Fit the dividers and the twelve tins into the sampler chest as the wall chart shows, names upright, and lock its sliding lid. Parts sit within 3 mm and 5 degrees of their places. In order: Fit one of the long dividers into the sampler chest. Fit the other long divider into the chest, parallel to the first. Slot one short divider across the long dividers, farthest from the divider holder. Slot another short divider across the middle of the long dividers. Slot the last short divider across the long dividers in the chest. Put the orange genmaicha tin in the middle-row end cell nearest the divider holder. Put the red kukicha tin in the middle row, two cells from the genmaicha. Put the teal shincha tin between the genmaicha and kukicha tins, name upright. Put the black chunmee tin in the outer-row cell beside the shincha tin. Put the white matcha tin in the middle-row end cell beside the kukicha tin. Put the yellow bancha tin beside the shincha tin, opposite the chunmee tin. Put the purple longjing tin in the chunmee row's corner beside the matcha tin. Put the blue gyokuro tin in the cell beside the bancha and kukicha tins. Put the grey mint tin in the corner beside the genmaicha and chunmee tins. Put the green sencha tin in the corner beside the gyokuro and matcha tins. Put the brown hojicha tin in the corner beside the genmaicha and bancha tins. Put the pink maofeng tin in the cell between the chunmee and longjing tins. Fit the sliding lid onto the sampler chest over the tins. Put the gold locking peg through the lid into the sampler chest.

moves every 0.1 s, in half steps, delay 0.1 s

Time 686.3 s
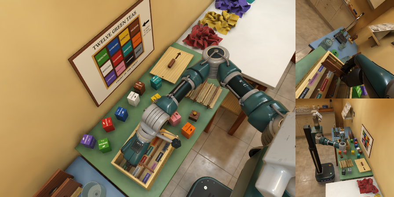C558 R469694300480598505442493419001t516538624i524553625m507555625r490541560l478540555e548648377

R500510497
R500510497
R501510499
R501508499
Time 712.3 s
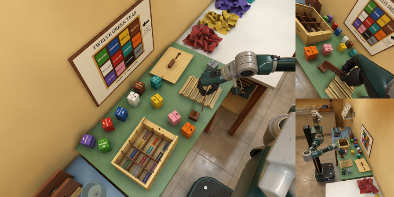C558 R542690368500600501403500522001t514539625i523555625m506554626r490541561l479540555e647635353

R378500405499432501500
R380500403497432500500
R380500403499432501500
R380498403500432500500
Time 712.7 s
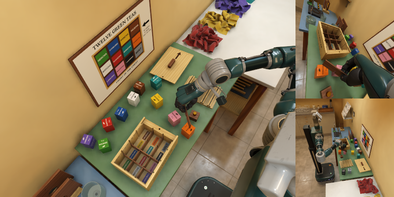C558 R518690349500600500403500475001t514539625i523555625m506554626r490541561l479540555e620641375

R384498405500432500500e323518543
R390496410499436501500
R403498419500444503500
R429498439500458503500
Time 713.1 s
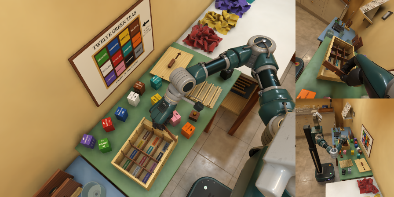C558 R494690331501600500425501434001t514539625i523555625m506554626r490541561l479540555e584646384

R454500459499472501500
R479498479
R492500491500496500500
R500498497501500501500
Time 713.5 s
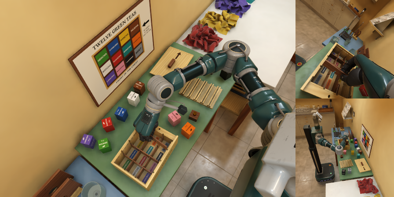C558 R483690322500600500442500419001t514539625i523555625m506554626r490541561l479540555e566648383

hold
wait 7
R501500496
hold
hold
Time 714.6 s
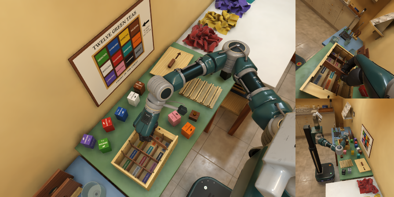C558 R483690322500600500442500419001t514539625i523555625m506554626r490541561l479540555e566648383

R503498497
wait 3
R500500497
hold
hold
R501500496500496500500
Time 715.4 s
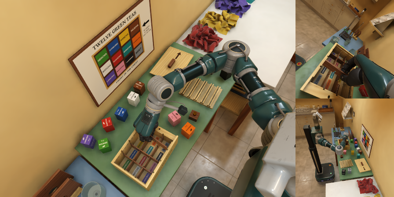C558 R483690322500600500442500419001t514539625i523555625m506554626r490541561l479540555e566648383

R501498496500490500500
R500498497499488499500
R500500497499490499500
R500506497
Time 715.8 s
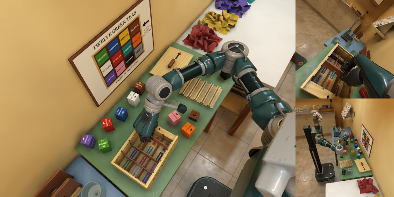C558 R483690322500600499447500415001t514539625i523555625m506554626r490541561l479540555e565648383

R501508496
R500508497
hold
hold
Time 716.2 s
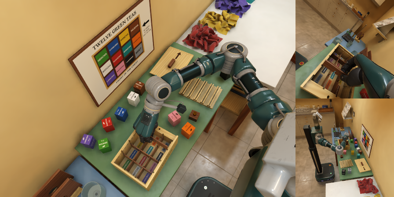C558 R483691322500600499448500415001t514539625i523555625m506554626r490541561l479540555e565649382

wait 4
R503500497500498500500
hold
R500504497
R500506497
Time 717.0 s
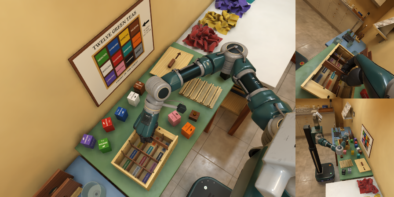C558 R484691322501600499449499414001t514539625i523555625m506554626r490541561l479540555e565649382

R500512497
R500514497
R500516497
R500516497
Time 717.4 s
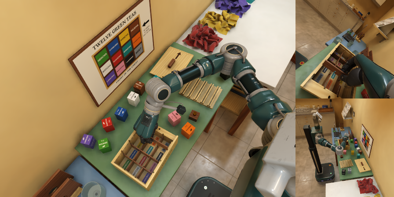C558 R483694322501600499449499414001t514539625i523555625m506554626r490541561l479540555e565650382

R501514499
R501510499
hold
hold
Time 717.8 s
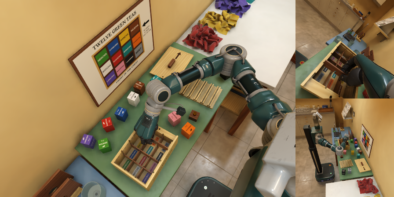C558 R484697322501600499449499414001t514539625i523555625m506554626r490541561l479540555e565652382

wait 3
R500502497
R501506496
R501516496501500499500e500500500
R501524496
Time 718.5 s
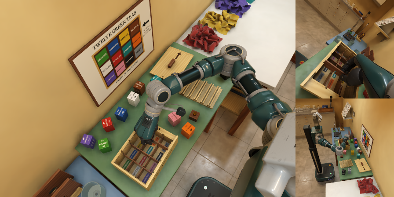C558 R484698322500600499449499414001t514539625i523555625m506554626r490541561l479540555e565652382

R500532497
R500536497
R501536499
R501536499
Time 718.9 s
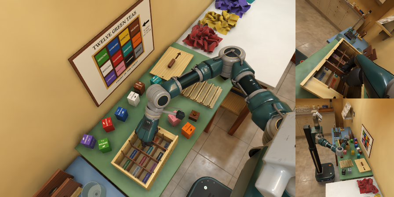C558 R484704322501600499449500414001t514539625i523555625m506554626r490541561l479540555e565654382

R500534497501500501500
R500530497
R500520497
R500512497
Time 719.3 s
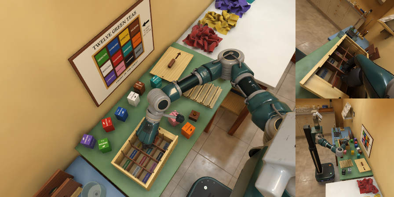C558 R484711322501600500449500414001t514539625i523555625m506554626r490541561l479540555e565657381

R500504497
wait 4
Rt500503499i500499500m500499500
R500496497t499500500i500499500m500499500
Rt500499500i500501500m500501500
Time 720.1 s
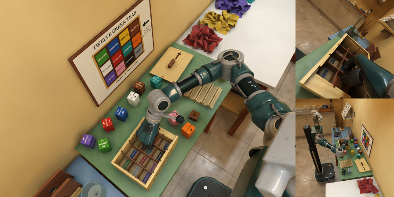C558 R484712322501600500449500414001t514539625i523555625m506554626r490541561l479540555e565658381

Rt500498500i500502500m500502500
Rt500498500i500503500m500503500
Rt500497500i500503500m500503500
Rt500496500i500504500m500505500r500500502l500500502
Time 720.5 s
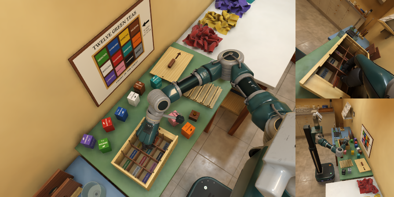C558 R483711322501600500449500414005t514536625i523557625m506556626r490541561l479540555e565658381

Rt501497500m500504499
Rr500500502
R501496499r500500502l500500502
R503490497r500500502
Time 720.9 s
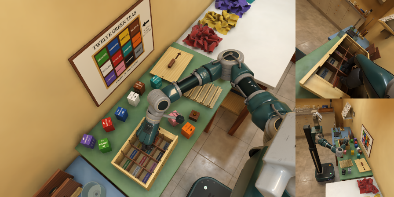C558 R483711322501600500449500414013t515533625i523561625m506561625r490541563l478540557e565658381

R503474497r500500502
R501452496l500499501e499476504
R500434497r500499501e496466504
R500428497
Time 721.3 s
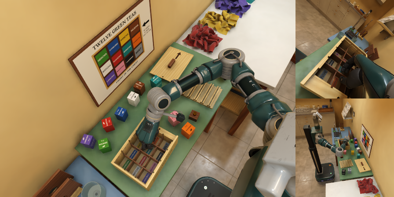C558 R484706322500600500449500414013t515533625i523561625m506561625r490541565l478540559e565655382

R501440499l501500500
R501460499
R500480497
hold
